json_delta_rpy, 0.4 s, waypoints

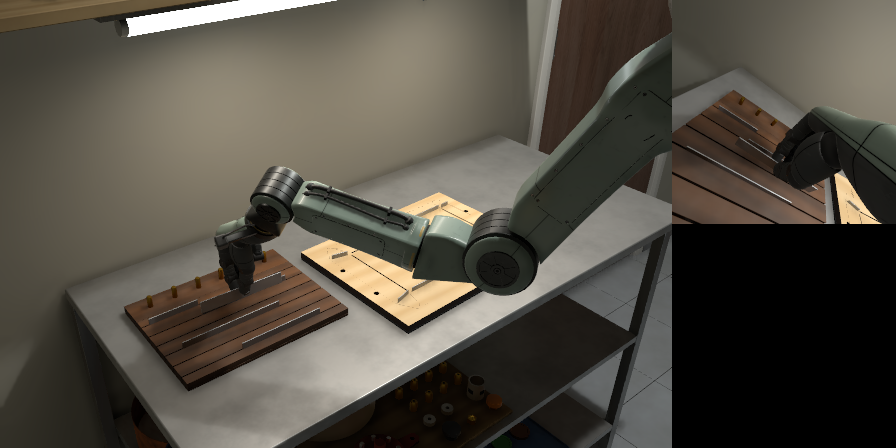R 642 333 78, 1 0 -100, 100 -2 1, 0, tips 19 46 148, 31 62 150, 8 63 150, -13 50 70. Camera -299 771 798, 71 -49 -50, -57 -82 -1

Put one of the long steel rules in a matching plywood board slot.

{"arm": {"position": {"x": -9.9, "y": -67.6, "z": 8.9}, "rotation": {"roll": -1.6, "pitch": 0.5, "yaw": -19.8}, "thumb": {"thumb_x": 1.2, "thumb_y": 9.7, "thumb_z": -3.0}, "index": {"index_x": -1.4, "index_y": -5.7, "index_z": -2.1}, "middle": {"middle_x": 0.3, "middle_y": -3.4, "middle_z": -1.3}, "ring": {"ring_x": 0.0, "ring_y": 1.3, "ring_z": -2.7}}}
